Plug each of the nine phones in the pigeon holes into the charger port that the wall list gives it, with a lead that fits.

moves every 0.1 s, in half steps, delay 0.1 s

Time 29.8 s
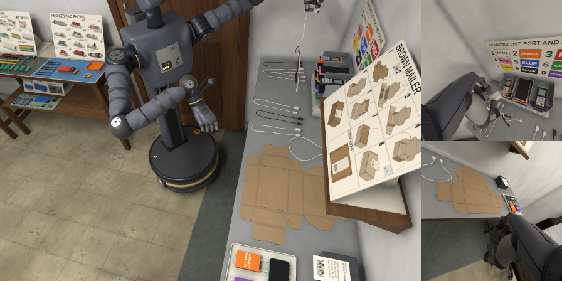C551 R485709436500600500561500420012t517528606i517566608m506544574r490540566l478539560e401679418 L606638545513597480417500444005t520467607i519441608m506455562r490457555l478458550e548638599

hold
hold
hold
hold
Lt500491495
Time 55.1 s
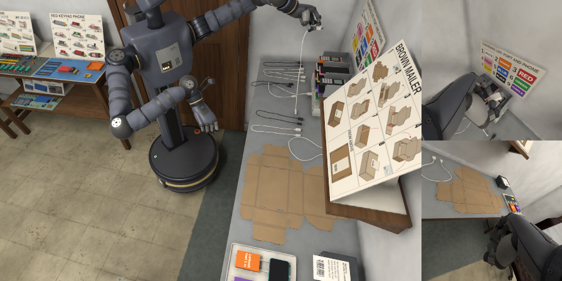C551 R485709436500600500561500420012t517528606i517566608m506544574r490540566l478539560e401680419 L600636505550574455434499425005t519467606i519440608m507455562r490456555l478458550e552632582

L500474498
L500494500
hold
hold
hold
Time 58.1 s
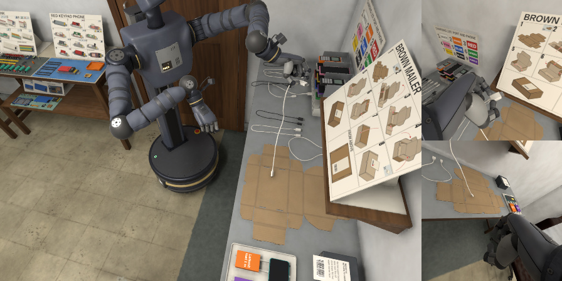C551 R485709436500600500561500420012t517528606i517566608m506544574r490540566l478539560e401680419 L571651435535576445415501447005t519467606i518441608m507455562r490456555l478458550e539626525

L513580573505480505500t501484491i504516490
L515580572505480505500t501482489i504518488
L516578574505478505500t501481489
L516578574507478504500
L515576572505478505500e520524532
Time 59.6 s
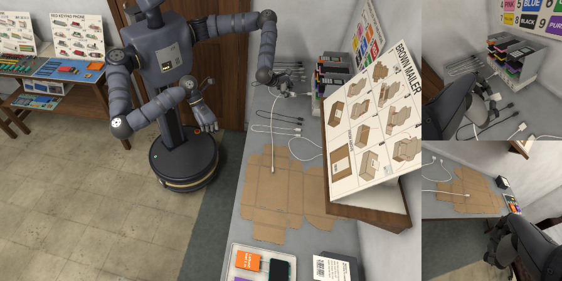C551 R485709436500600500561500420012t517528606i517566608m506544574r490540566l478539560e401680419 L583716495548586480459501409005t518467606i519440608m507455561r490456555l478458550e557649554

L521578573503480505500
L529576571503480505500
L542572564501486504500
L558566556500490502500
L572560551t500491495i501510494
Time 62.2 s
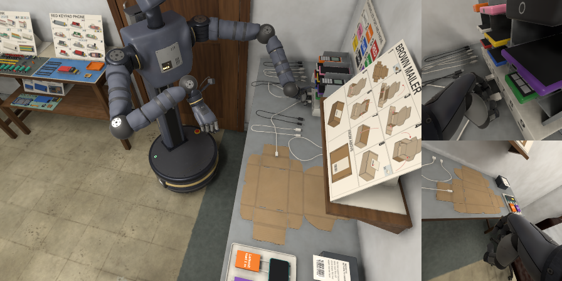C551 R485709436500600500561500420012t517528606i517566608m506544574r490540566l478539560e401680419 L619753520548587489474502403005t518467606i518440608m507455563r490456555l478458550e558669559

L509500496t501490495i502511494
L511500495t501488493i502513492
Lt502486492i503515491
Lt502484491i503517489
Lt503482490i504518488
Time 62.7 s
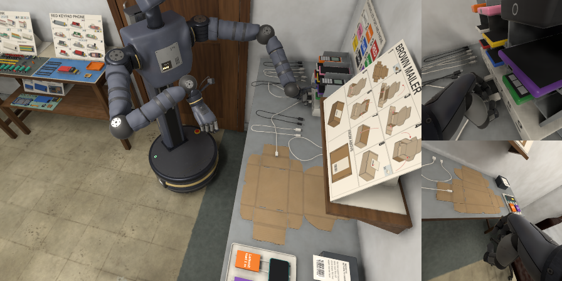C551 R485709437500600500561500420012t517528606i517566608m506544574r490540566l478539560e401680419 L620753520548587489474502403005t517467606i518440608m507455563r490456555l478458550e558669558

Lt503481489i504519487
hold
L505500497498500500500
L509500496492500502500
L513502495490500502500
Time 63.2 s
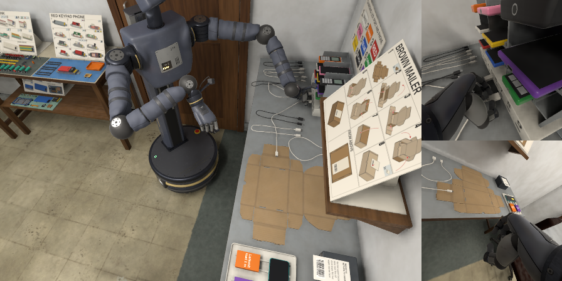C551 R485709436500600500561500420012t517528606i517566608m506544574r490540566l478539560e401680419 L620753520548587489474502403005t517467606i519440608m507455563r490456555l478458550e558669558

L517502494506502499500
L519502492518502496500
L518502490502500500500
L517502492482500504500
L515500492488500503500
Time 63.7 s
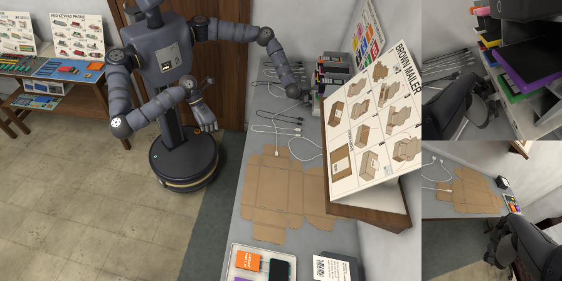C551 R485709436500600500561500420012t517528606i517566608m506544574r490540566l478539560e401680419 L622753519548587490474504403005t517466606i518440608m507455563r490456555l478458550e557670556

L513500493504500499500
L513500493508502498500
L511500493
L511500493
L511500493500500500500
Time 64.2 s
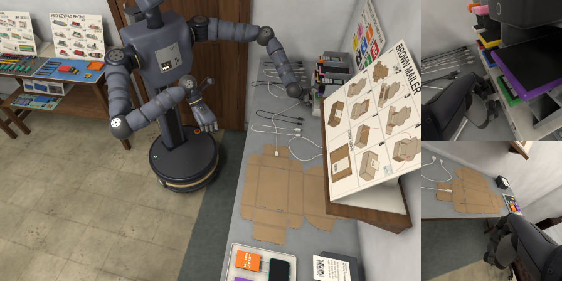C551 R485709436500600500561500420012t517528606i517566608m506544574r490540566l478539560e401680419 L622753519547587489474502404005t516466606i518440608m507455563r490456555l478458550e557670556

hold
hold
Lt503487494i502515492
Lt501496498i501505498
Lt500501500i498499500
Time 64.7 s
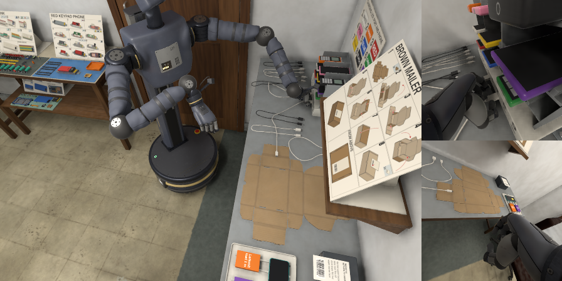C551 R485709437500600500561500420012t517528606i517566608m506544574r490540566l478539560e401680419 L622753519547588489474502403004t517466606i520439608m507455563r490456555l478458550e557670556

Lt501503501i496498500
Lt500504501i498497500
Lt500505501i499496499
Li499496499m500501505r500501502l500500503
L500500502m500501506r500501505l500501503
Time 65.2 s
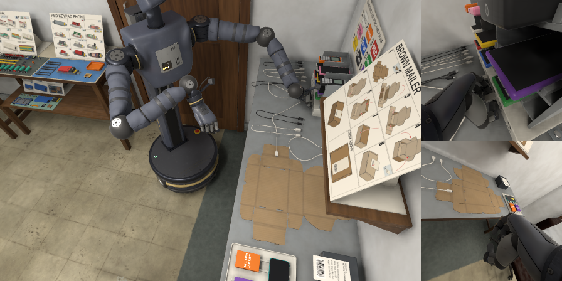C551 R485709436500600500560500420012t517528606i517566608m506544574r490540566l478539560e401680419 L623753518547587489474502404011t516470606i518435608m507455563r490456555l478458550e557671555

Lt501501500m500500506r500503508l501502506
L497500505i500501500m500500506r500501504l501501503
L491500506m500501505r500500502l501501505
L489498505m500501504r500500502l501501503
L488492503l501501503
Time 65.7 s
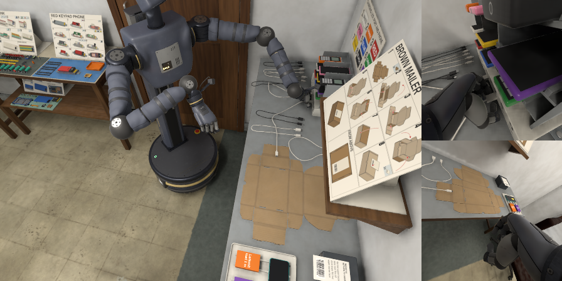C551 R485709436500600500561500420012t517528606i517566608m506544574r490540566l478539560e401680419 L623754518547587489474502404013t517473606i517433608m507456572r490459562l478460556e557670556

L486472503r500500502
L479452499r500500502l500500501
L464442478500500498500
L450446452500502498500r500501501
L442468429498504499500r500501501e498484467
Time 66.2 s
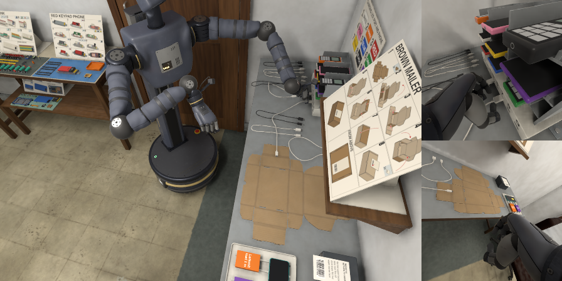C551 R485709437500600500561500420012t517528606i517566608m506544574r490540566l478539560e401680419 L617745517548587488474502404013t517473606i517433608m507457574r490459565l479461559e558665561

L439492418498504499500e494492442
L440510413498502499500e490508430
L444520421498502499500e486514433
L458532442498502499500e487524444
L473534463
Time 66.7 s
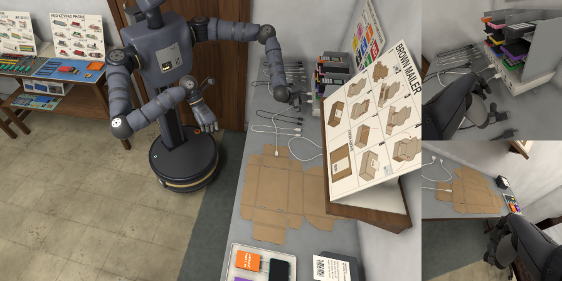C551 R485709436500600500561500420012t517528606i517566608m506544574r490540566l478539560e401680419 L601743497549586485471500404013t517473606i517433608m507457574r490460566l479461560e556664547

L488524482
hold
hold
hold
hold
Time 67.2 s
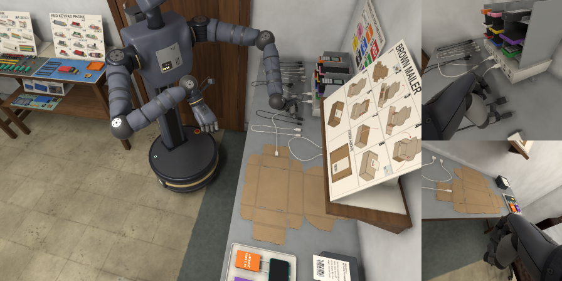C551 R485709436500600500561500420012t517528606i517566608m506544574r490540566l478539560e401680419 L598748492549586484471499404013t517473606i517434608m507457574r490460566l479461560e554668541

L508508500494504501500
L516518500488508503500
L520526499487510505500
L518530500487510505500
L512530499490506502500
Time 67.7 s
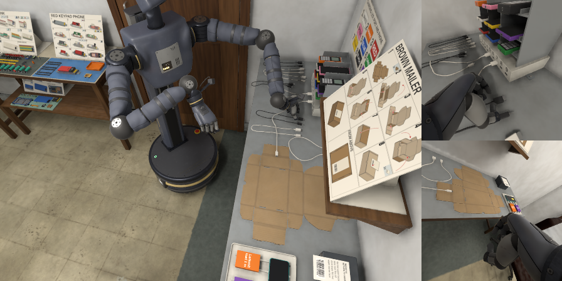C551 R485709436500600500561500420012t517528606i517566608m506544574r490540566l478539560e401680419 L601751491546585476466493406013t517473606i517434608m507457574r490460566l479461560e555669544

L506528501
L504518507498500500500
L506506517
L508500525
L509500522
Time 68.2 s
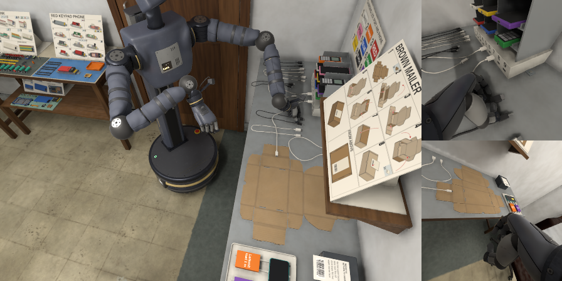C551 R485709436500600500561500420012t517528606i517566608m506544574r490540566l478539560e401680419 L603756492545585472464488407012t517473606i518435607m507457574r490460566l479461560e556671547

L504502509506498499500i500498501
L499504496513496495500
L496508493515496494500
L497510495515496494500i499499500
Li499500500
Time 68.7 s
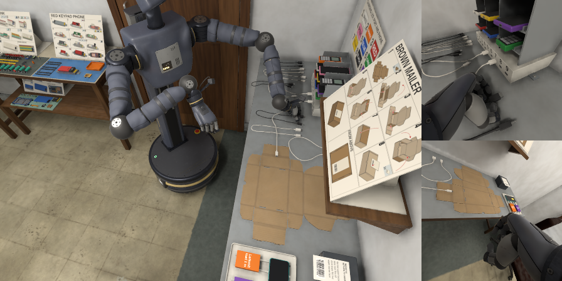C551 R485709436500600500561500420012t517528606i517566608m506544574r490540566l478539560e401680419 L604757495548585479466496406013t517473606i518432608m507457574r490460566l479461560e555672544

hold
Li499501501
hold
hold
L500508498500496502500
L498508499500494502500
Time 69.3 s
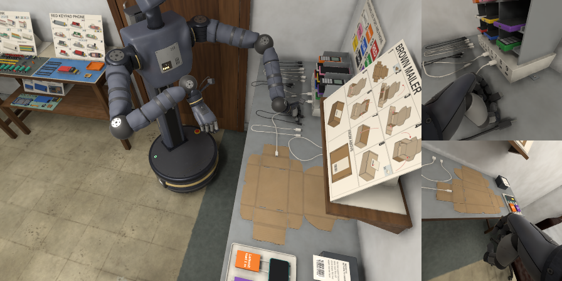C551 R485709436500600500561500420012t517528606i517566608m506544574r490540566l478539560e401680419 L604757495549585483467500406013t518472606i517433608m507457574r490460566l479461560e554673542

L498508499500492500500t499501501
L498508499500492500500
L498508499500492500500
L498508499500492502500
L500508498499492502500
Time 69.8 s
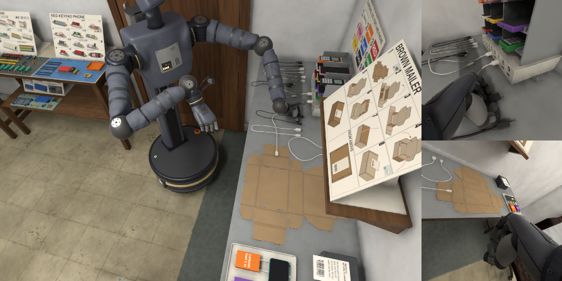C551 R485709436500600500561500420012t517528606i517566608m506544574r490540566l478539560e401680419 L604757495551585487474500403012t517472606i517434608m507457574r490460566l479461560e553674539

L500508498498492500500t499502501
L498508499500492500500
L497508497500494500500
L497508497500496502500
hold
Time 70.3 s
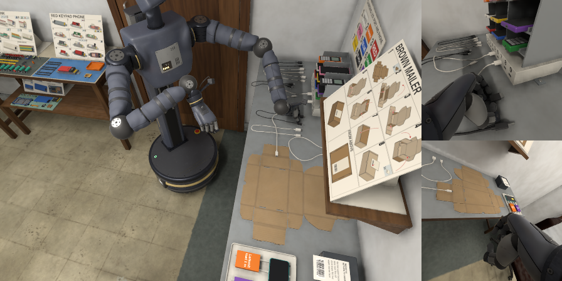C551 R485709436500600500561500420012t517528606i517566608m506544574r490540566l478539560e401680419 L604757495551585490480500402013t517472606i517434608m507457574r490460566l479461560e552675538

hold
L500508498502500500500t500498501i500504500
Lt500496500i500505500
L500508498502500500500
Lt500497500i501505500
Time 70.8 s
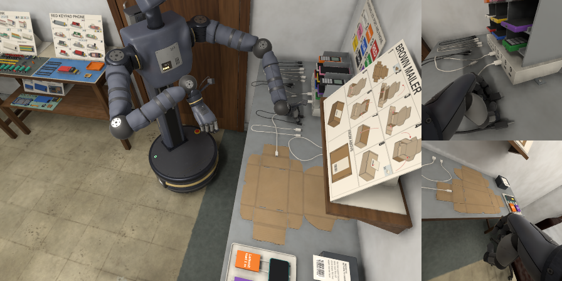C551 R485709436500600500561500420012t517528606i517566608m506544574r490540566l478539560e401680419 L603757494551585491480501402009t518470606i518437608m507457574r490460566l479461560e552675537

L500508502i501505500
Lt500498501i501505500
Lt499499499i500503498
L500504500t500491495i501509494m500500498r500500497l500500498
L500486500t501483491i503515490m500500497l501500497
